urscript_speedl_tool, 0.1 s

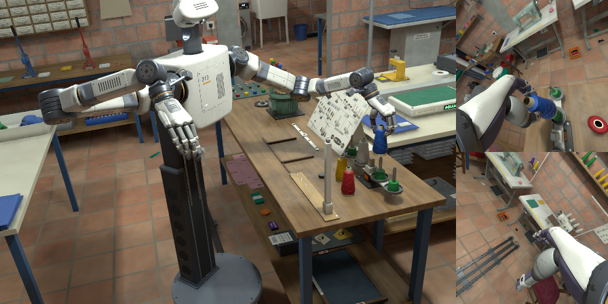R -169 500 1084, 0 100 0, 59 0 -81, 96, tips 15 -12 123, 21 106 124, 4 106 125, -13 107 122, -28 104 102. L 524 712 1515, 0 100 -1, -66 1 75, 32, tips 15 -22 125, 24 -70 125, 7 -69 125, -10 -42 56, -22 -42 51. Base. Camera 976, -4 44 90, 100 10 0

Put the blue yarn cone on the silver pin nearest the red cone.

speedl(in_tool([0.000, 0.000, 0.000, 0.00, 0.00, 0.00]), a=5) # right
rq_move(0) # right
set_thumb([0.000, 0.000, 0.000]) # right
set_index([0.000, 0.000, 0.000]) # right
set_middle([0.000, 0.000, 0.000]) # right
set_ring([0.000, 0.000, 0.000]) # right
set_little([0.000, 0.000, 0.000]) # right
speedl(in_tool([-0.024, 0.000, -0.007, 0.02, 0.00, -0.06]), a=5) # left
rq_move(209) # left
set_thumb([0.000, 0.000, 0.000]) # left
set_index([0.000, 0.000, 0.000]) # left
set_middle([0.000, 0.000, 0.000]) # left
set_ring([0.000, 0.000, 0.000]) # left
set_little([0.000, 0.000, 0.000]) # left
set_base([0.000, 0.000, 0.00])
